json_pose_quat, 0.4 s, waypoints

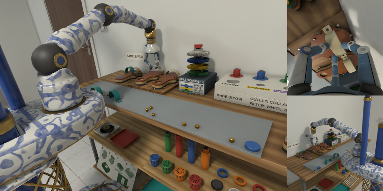R 704 66 96, 9 2 -100, 52 -85 3, 36, tips 0 -25 146, 24 14 146, -22 12 146. Base. Camera -159 -640 370, 66 64 -40, 66 -74 -10
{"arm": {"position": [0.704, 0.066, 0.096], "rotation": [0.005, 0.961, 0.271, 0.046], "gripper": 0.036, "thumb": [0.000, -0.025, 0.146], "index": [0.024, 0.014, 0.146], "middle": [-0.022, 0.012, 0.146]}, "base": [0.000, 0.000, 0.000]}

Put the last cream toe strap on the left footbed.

{"arm": {"position": [0.704, 0.066, 0.083], "rotation": [0.009, 0.963, 0.267, 0.046], "gripper": 0.021, "thumb": [0.000, -0.022, 0.145], "index": [0.017, 0.009, 0.144], "middle": [-0.017, 0.012, 0.144]}}
